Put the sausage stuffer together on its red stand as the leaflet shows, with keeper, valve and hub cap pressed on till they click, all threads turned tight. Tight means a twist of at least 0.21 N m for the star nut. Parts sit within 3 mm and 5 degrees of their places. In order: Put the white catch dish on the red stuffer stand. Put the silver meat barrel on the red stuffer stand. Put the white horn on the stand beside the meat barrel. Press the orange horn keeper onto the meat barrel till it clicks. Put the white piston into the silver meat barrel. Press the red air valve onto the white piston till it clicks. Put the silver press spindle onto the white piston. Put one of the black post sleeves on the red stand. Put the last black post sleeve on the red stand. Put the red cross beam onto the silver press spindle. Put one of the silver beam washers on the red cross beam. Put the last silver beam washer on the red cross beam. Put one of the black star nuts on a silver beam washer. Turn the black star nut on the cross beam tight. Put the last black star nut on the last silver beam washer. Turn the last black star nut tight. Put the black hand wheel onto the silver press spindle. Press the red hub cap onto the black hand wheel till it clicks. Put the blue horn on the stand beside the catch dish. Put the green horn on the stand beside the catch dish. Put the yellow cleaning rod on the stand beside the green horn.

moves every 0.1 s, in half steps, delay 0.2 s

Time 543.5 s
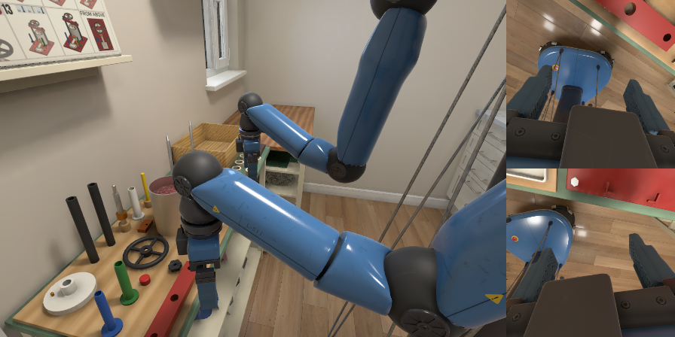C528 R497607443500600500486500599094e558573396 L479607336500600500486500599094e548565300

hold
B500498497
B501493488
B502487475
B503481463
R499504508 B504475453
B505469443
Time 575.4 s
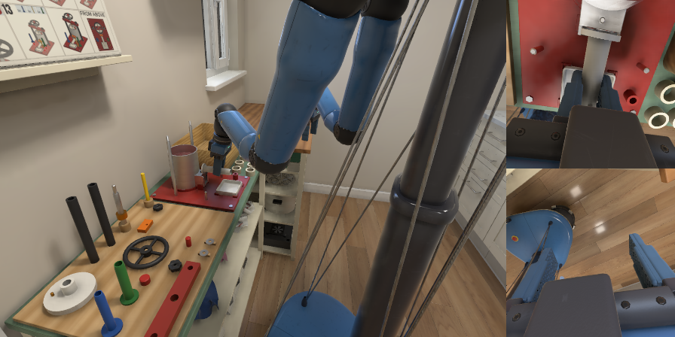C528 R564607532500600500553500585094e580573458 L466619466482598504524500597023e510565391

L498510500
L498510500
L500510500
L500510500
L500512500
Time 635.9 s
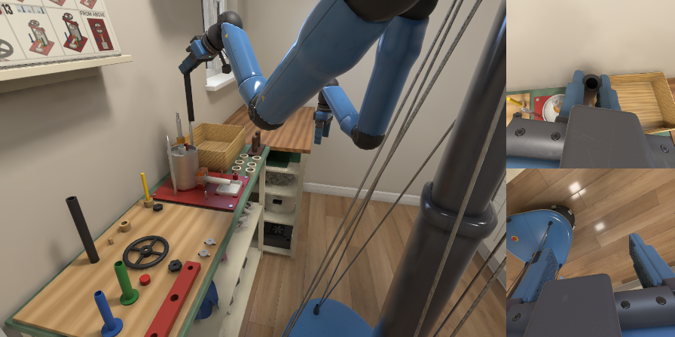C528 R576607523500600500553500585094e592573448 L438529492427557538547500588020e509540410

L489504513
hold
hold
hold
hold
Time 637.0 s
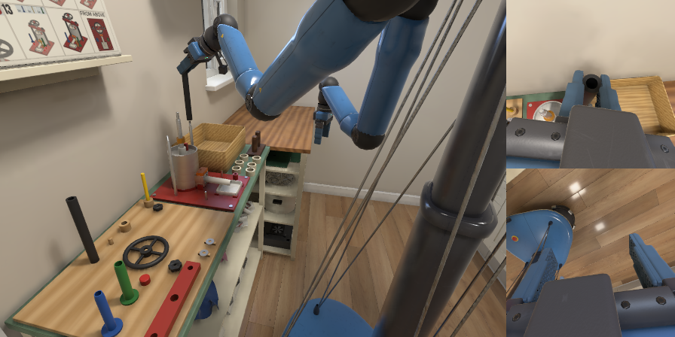C528 R576607523500600500553500585094e592573448 L436531496428557538547500588020e507538411

L502522500
L500526498
L500532498
L500540498
L500546500
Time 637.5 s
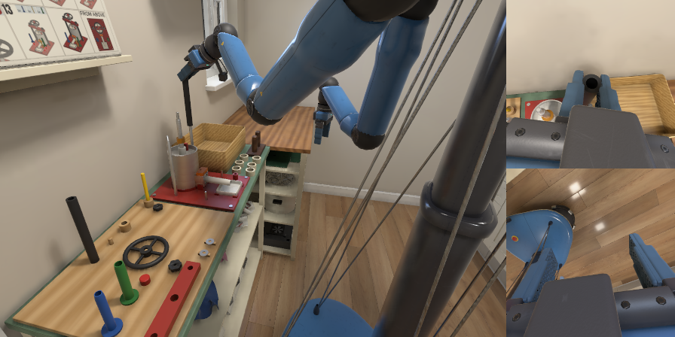C528 R576607523500600500553500585094e592573448 L435538496428557539547500588020e508541409

L500558500
L502568500
L502576498
L500582498
L500586500
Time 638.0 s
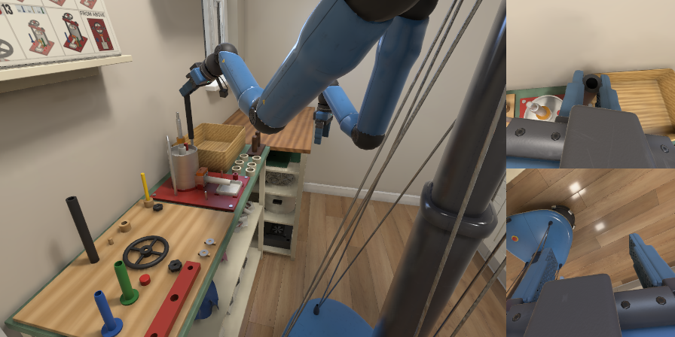C528 R576607522500600500553500585094e592573448 L436552497428557538547500588020e510545406

L500584500
L502576498
L502570498
L502562500
L500552500
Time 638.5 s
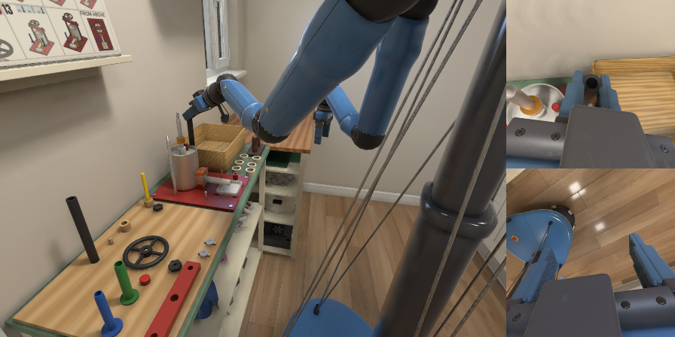C528 R576607522500600500553500585094e592573448 L436575496428557538547500588020e512549402

L500542498
L500534498
L502526500
L502518500
L500508500
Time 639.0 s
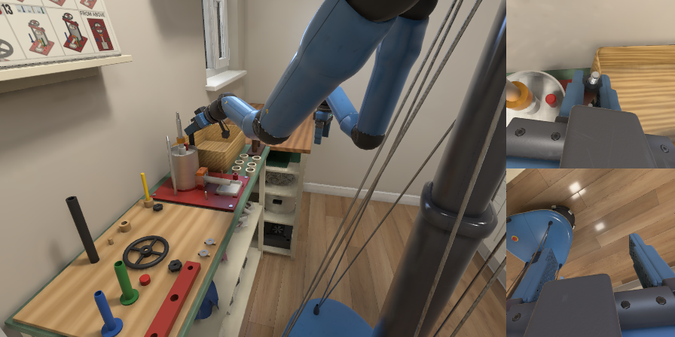C528 R576607523500600500553500585094e592573448 L436589496428557539547500588020e512550401

hold
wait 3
L500502498500500500510
hold
hold
L500500500
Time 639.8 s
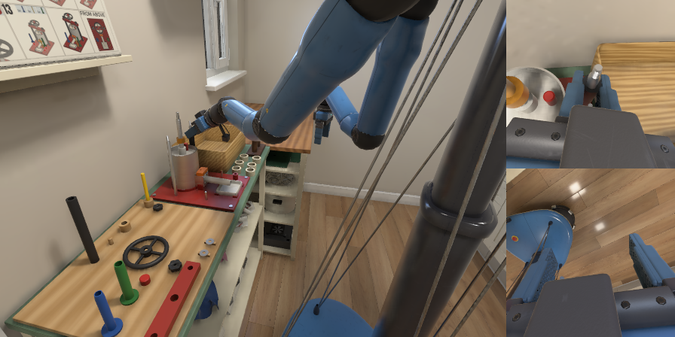C528 R576607522500600500553500585094e592573448 L436591496428557539547500588020e512549402

hold
hold
L509492495
L526480487
L539470478500500500508
L543466474
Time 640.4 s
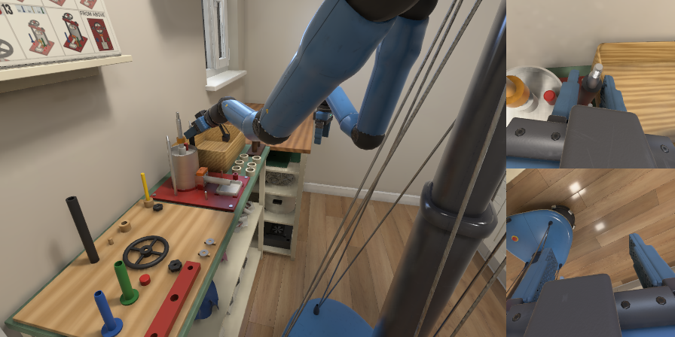C528 R576607523500600500553500585094e592573448 L436591496428557539547500588030e512550401

L532470461
L518480442
L503488418
L487494396
L474496383500500500500
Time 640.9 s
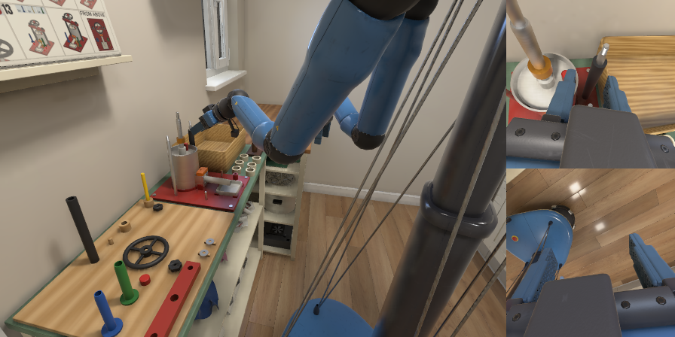C528 R576607523500600500553500585094e592573448 L445584486428557539547500588038e519559390

L467498378
L461500377
L459500379
L454500380
L454502382
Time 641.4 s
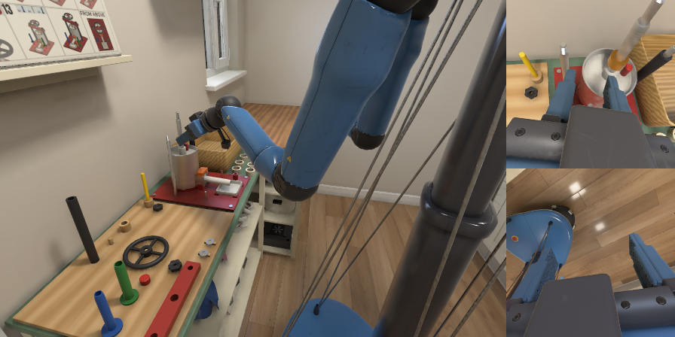C528 R576607522500600500553500585094e592573448 L439583455428558539548500588038e523570368

L452502382
L452502382
L450502382
L450500384
L448500386
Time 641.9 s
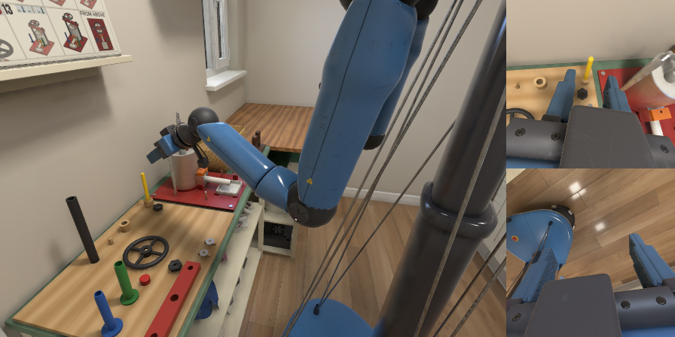C528 R576607522500600500553500585094e592573448 L426583423428557539548500588038e528573353

L446504386
L447504390
L449504398
L453504411
L457504427
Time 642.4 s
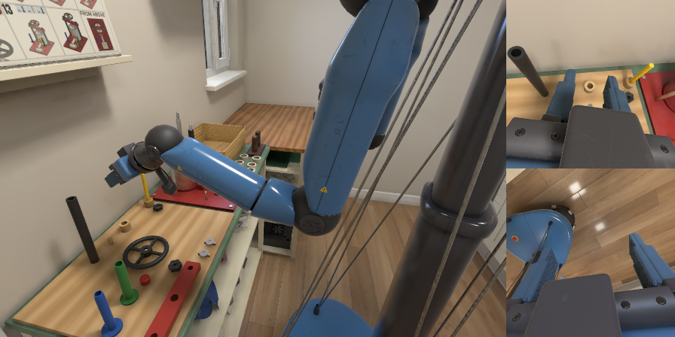C528 R576607522500600500553500585094e592573448 L412583392428557539548500588038e528573348

L466506444
L472508461
L482506478
L493500491
hold
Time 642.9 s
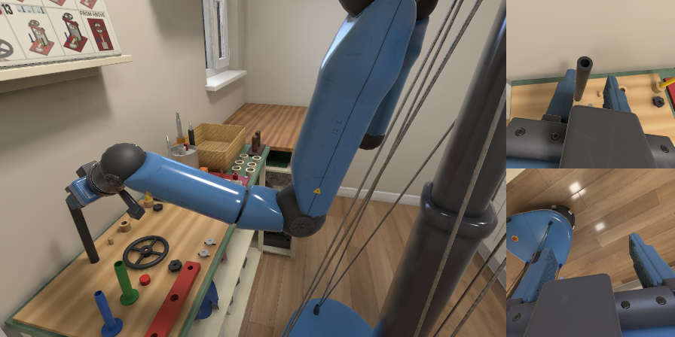C528 R576607522500600500553500585094e592573448 L400585373428557539548500588038e520572346

hold
L489508507
L479516512
L472520515
L472522515
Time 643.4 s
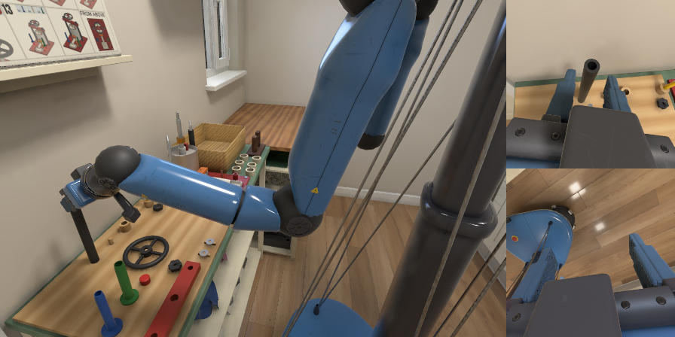C528 R576607522500600500553500585094e592573448 L399586373428557539547500588038e519572346

L477520512
L483512508
L493506505
L498500502500498500462
hold
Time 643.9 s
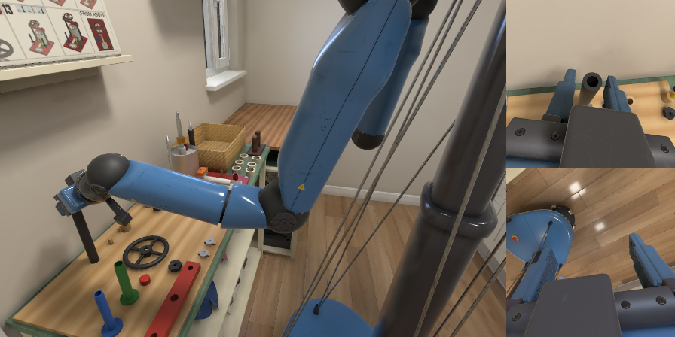C528 R576607522500600500553500585094e592573448 L392591376428557539547500588038e513570347

L500498500500500500500
hold
hold
hold
hold
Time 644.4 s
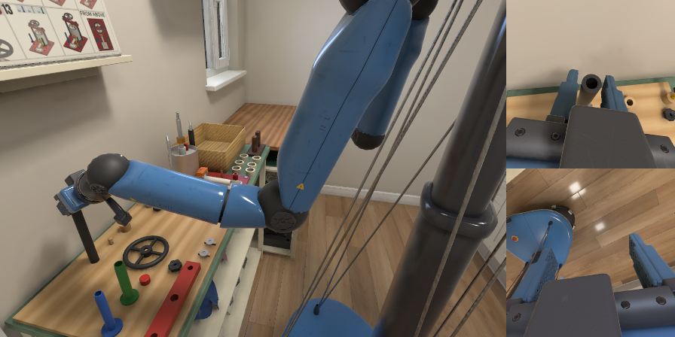C528 R576607522500600500553500585094e592573448 L392591376428557538547500588025e513570348

hold
L502496500
L502480500
L502460502
L503450510
L510448523
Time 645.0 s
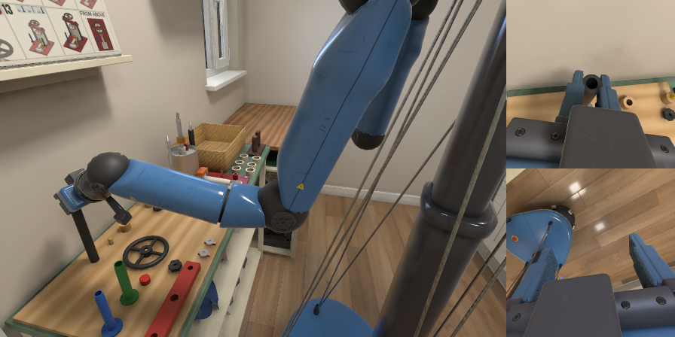C528 R576607522500600500553500585094e592573448 L392590376428557538547500588020e513570348

L519442544
L526438561
L532432576
L535430586
L537430590
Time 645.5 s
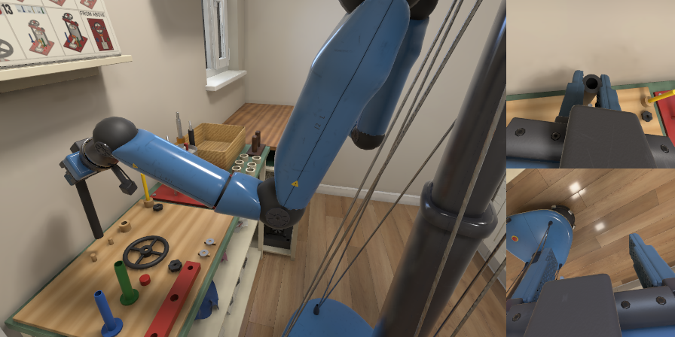C528 R576607522500600500553500585094e592573448 L396575385428558538547500588020e512570350

L537428590
L539430591
L538432593
L538432593
L539432591
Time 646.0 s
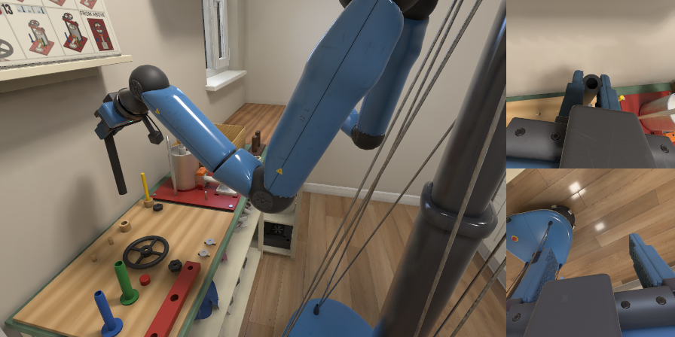C528 R576607522500600500553500585094e592573448 L406556410428558538547500588020e508567359

L538434593
L540438593
L539444587
L536452580
L531464570
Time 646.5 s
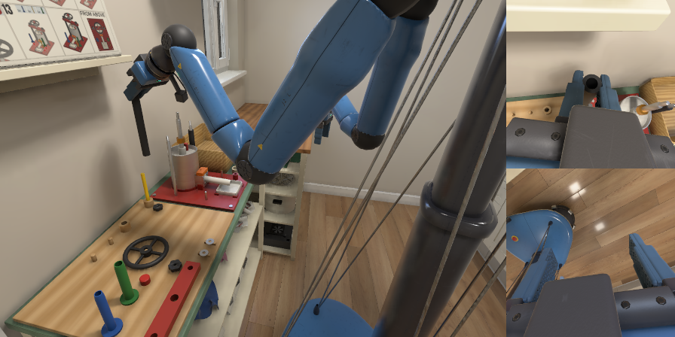C528 R576607522500600500553500585094e592573448 L417538435428557538547500588020e502561376

L526476557
L519488544
L515500530
L508502515
hold
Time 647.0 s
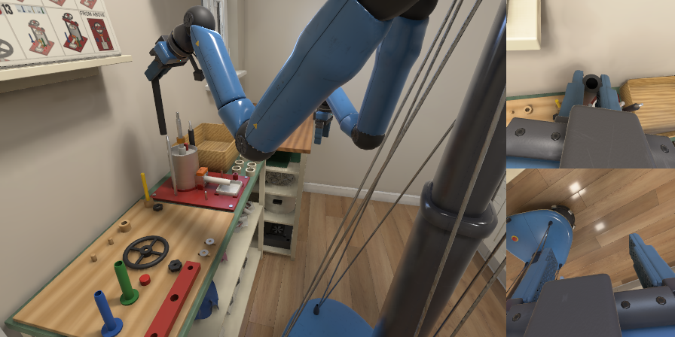C528 R576607523500600500553500585094e592573448 L425529453428558538547500588020e502554389

hold
hold
hold
L502508500
L502516500
L502516498
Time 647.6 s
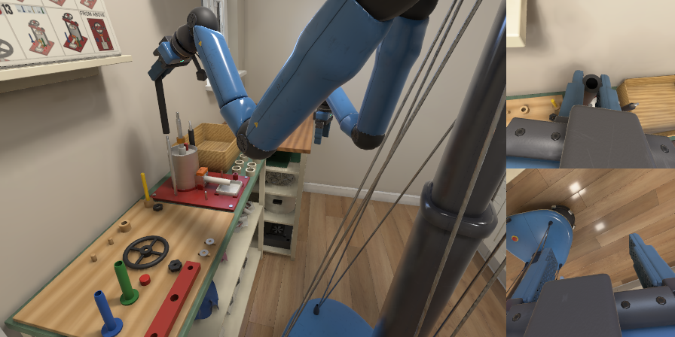C528 R576607522500600500553500585094e592573448 L426530455428558538547500588020e503554390

L500514498
L500520500
L500524500
L500528500
L500532500
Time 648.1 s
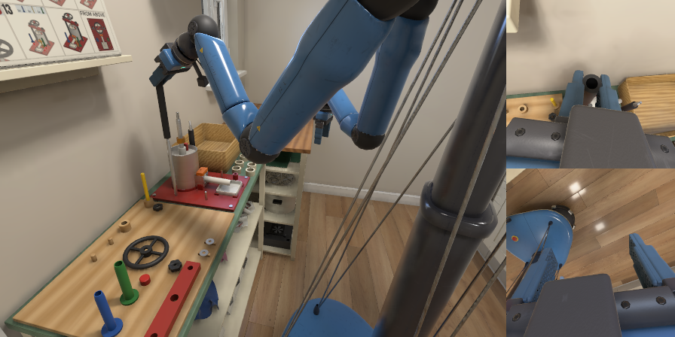C528 R576607522500600500553500585094e592573448 L426535455428558538547500588020e504556387

L500540500
L502546498
L502558498
L500568500
L500578500
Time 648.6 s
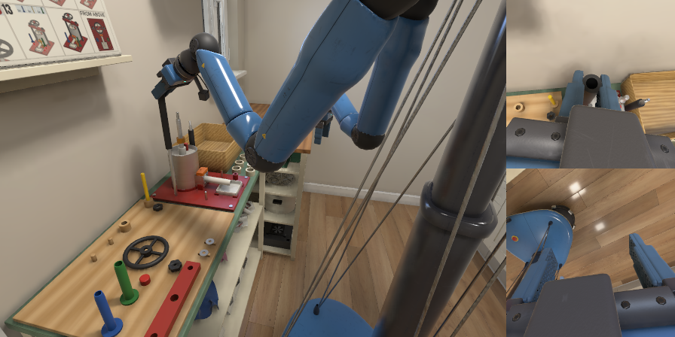C528 R576607523500600500553500585094e592573448 L426545455428558538547500588020e508560383

L500582500
L502584500
L502584498
L500578498
L500570498
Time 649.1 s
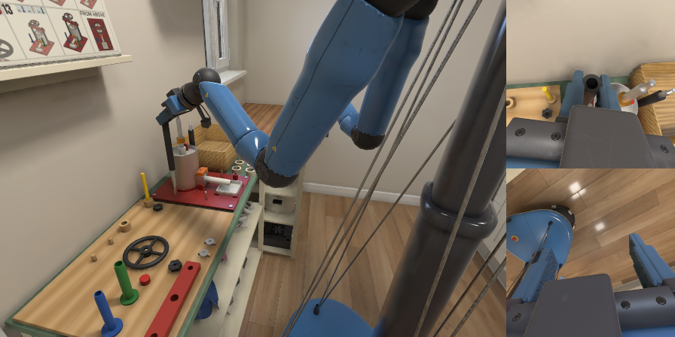C528 R576607522500600500553500585094e592573448 L426569455428558538547500588020e515566374

L502560500
L502552500
L500544500
L500536500
L500526498
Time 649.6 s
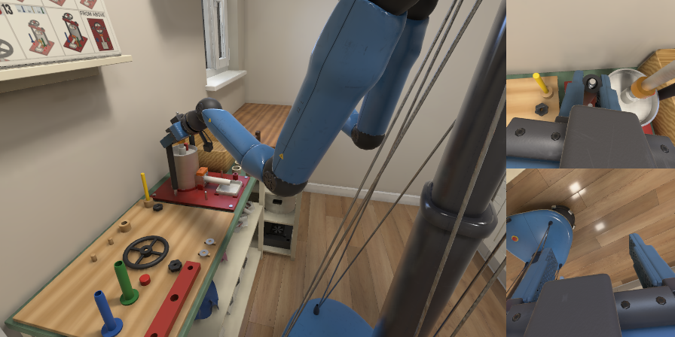C528 R576607522500600500553500585094e592573448 L426585455428557538547500588020e517567371

L502516498
L502508500
hold
L500500500
hold
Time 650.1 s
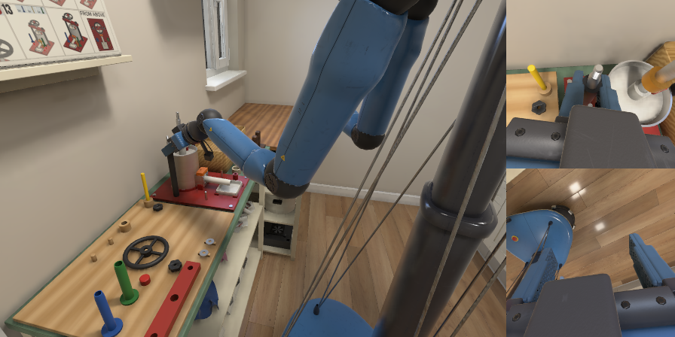C528 R576607522500600500553500585094e592573448 L426592455428557538547500588020e518568371

L500500498500500500510
hold
hold
hold
L502498498
L517486492
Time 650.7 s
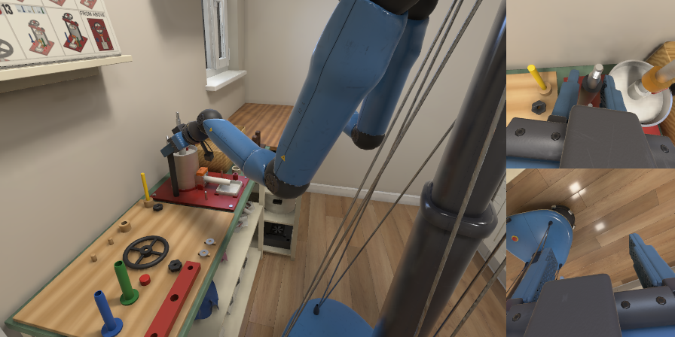C528 R576607522500600500553500585094e592573448 L426592455428557538547500588030e518568370

L532476483
L539470476
L537472470500500500526
L529490455
L519510436
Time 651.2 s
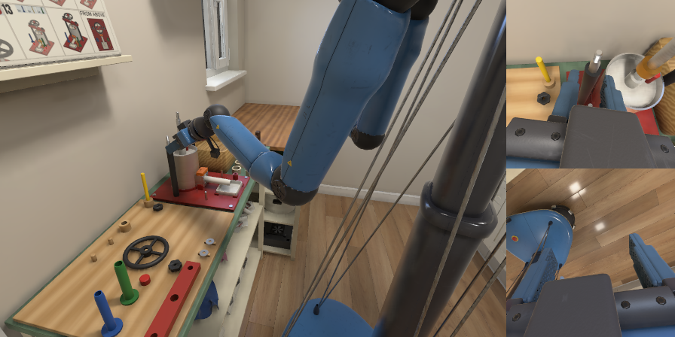C528 R576607523500600500553500585094e592573448 L433586451428557539547500588030e522570367

L513524413
L513530395
L514534387
L517536383496502500500
L518538383482514496500
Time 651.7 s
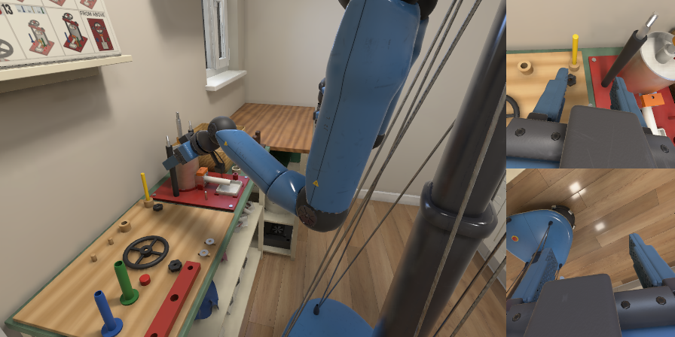C528 R576607523500600500553500585094e592573448 L438591429428558539547500588056e533573351

L518542383467526490500
L516542387457534485500
L517542393454542481500
L521540402456550479500
L520536406460552480500
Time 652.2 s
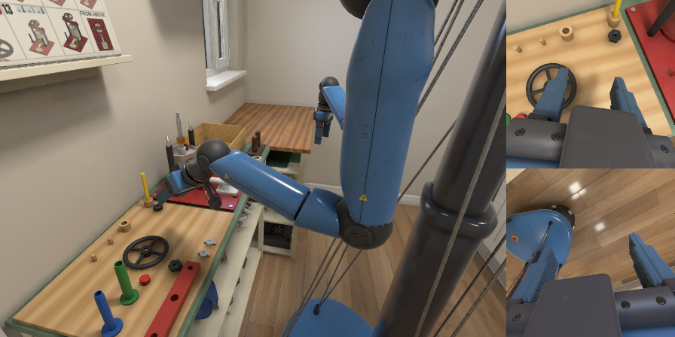C528 R576607522500600500553500585094e592573448 L443603394445575536569518570056e548573341

L520536404462554478500
L521536402466556476500
L521536396470558477500
L520536389474558475500
L520536391480552478500
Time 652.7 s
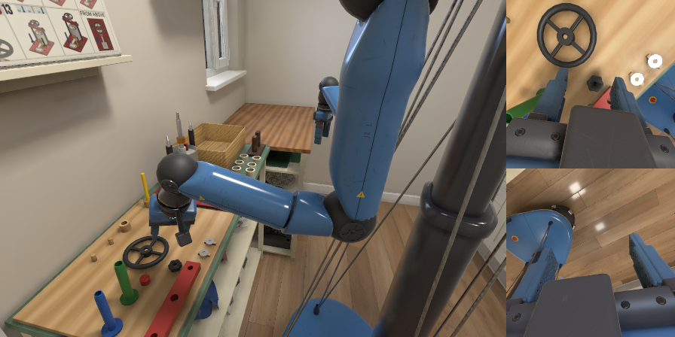C528 R576607522500600500553500585094e592573448 L449612370475592530595518525056e543573345

L519534397486542480500
L515530413492530485500
L512526429493520491500
L508520447495512493500
L506516464496506496500
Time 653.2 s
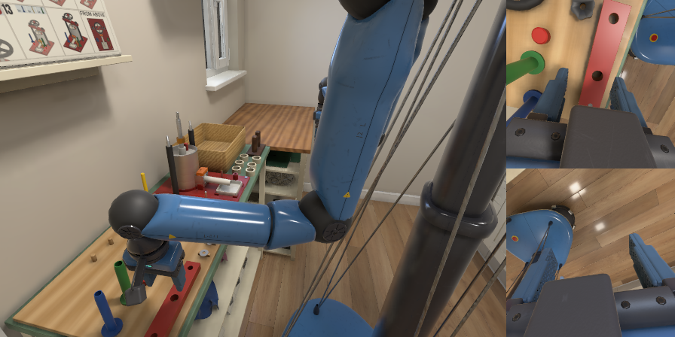C528 R576607522500600500553500585094e592573448 L454621344501597523599503484056e532573345

L502508480
L501502494498502500500
hold
L500500500
L500502500
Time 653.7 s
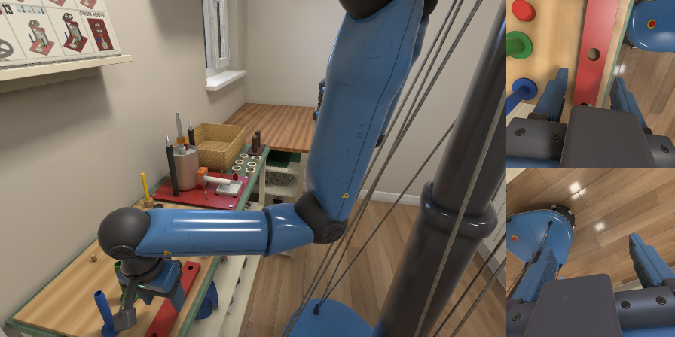C528 R576607522500600500553500585094e592573448 L455624337504598521598500479056e530573344

L500512502500498500500
L501526506
L501534508
L501536508
L501530506
